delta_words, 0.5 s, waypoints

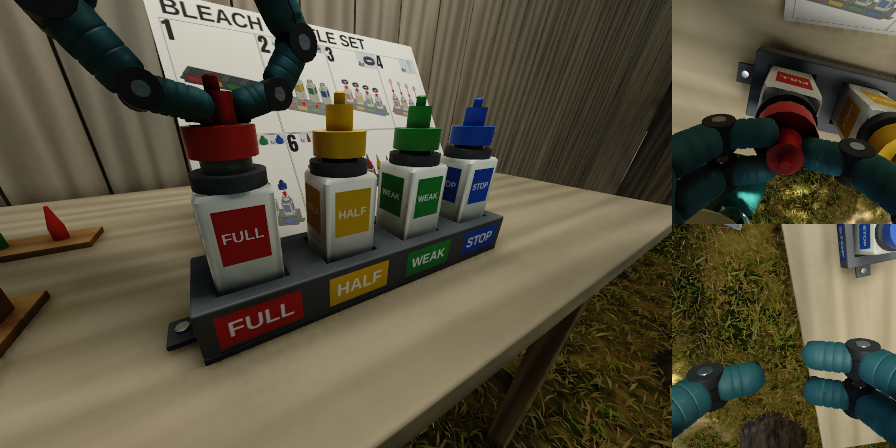R 260 -107 170, -1 100 1, -34 -1 94, 20, tips 0 -19 129, 12 18 131, -12 18 131. L -68 5 150, 0 100 -1, 78 1 63, 10, tips 0 16 130, 12 -11 130, -12 -11 130. Base. Head 0 25. Camera 147, 0 42 91, 100 0 0

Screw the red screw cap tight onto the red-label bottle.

R right 0t500500500i500500500m500500500 L down 2 tipaway 1 cw 64 tipright 1 close 10t500487493i500512494m500510494
